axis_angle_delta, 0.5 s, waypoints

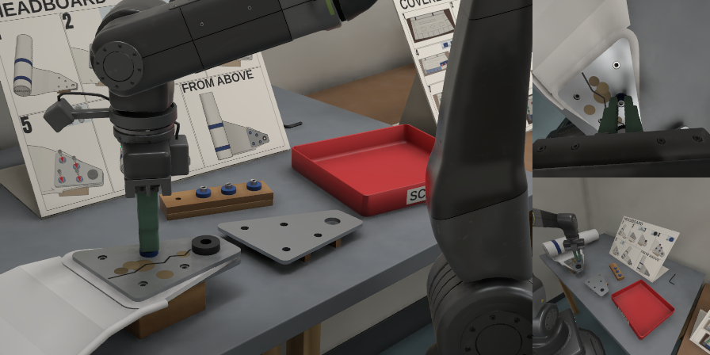R 308 275 76, 0 1 -100, 95 -32 0, 9. Base. Camera -519 575 530, 81 -44 -40, -47 -88 1

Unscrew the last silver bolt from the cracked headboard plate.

position: 0.1 0.0 0.0; rotation: -0.01 -0.01 1.00 31.6; gripper: 0.0
